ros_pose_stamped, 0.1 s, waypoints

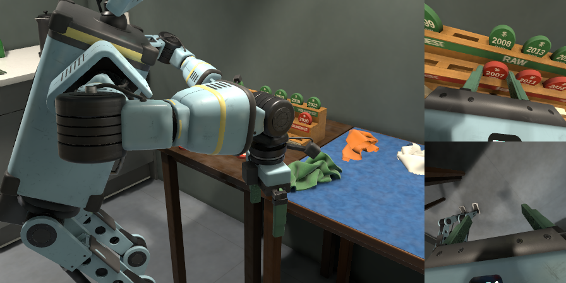R 336 -507 957, 0 0 -100, 0 -100 0, 110. L 632 334 851, 79 45 -42, 50 -87 0, 53. Base. Camera 63 -1168 1442, 22 88 -42, 96 -26 -4
right_pose: {position: {x: 0.3358, y: -0.5068, z: 0.9566}, orientation: {x: 1.000, y: 0.000, z: 0.000, w: 0.000}}
right_gripper: {position: 0.1100}
left_pose: {position: {x: 0.6320, y: 0.3339, z: 0.8513}, orientation: {x: -0.815, y: -0.218, z: -0.519, w: 0.138}}
left_gripper: {position: 0.0529}
base: {forward: 0.0000, left: 0.0000, turn_left: 0.000}

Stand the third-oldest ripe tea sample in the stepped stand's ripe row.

right_pose: {position: {x: 0.3356, y: -0.5069, z: 0.9567}, orientation: {x: 1.000, y: 0.000, z: 0.000, w: 0.000}}
left_pose: {position: {x: 0.6311, y: 0.3335, z: 0.8519}, orientation: {x: -0.817, y: -0.222, z: -0.516, w: 0.134}}
left_gripper: {position: 0.0628}
base: {forward: 0.0004, left: -0.0001, turn_left: 0.000}
